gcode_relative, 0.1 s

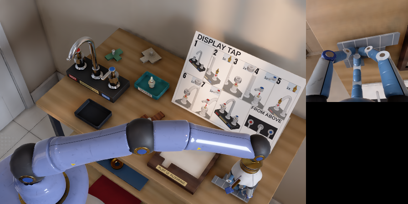R 411 -527 41, 0 0 -100, 69 72 -1, 8, tips 0 -12 145, 10 6 146, -11 7 145. Base. Camera -199 -572 1212, 51 32 -79, 53 -85 0

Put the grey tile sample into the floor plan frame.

G91 G1 X0.0 Y0.0 Z3.0 A0.0 B0.0 C0.0 S12.8
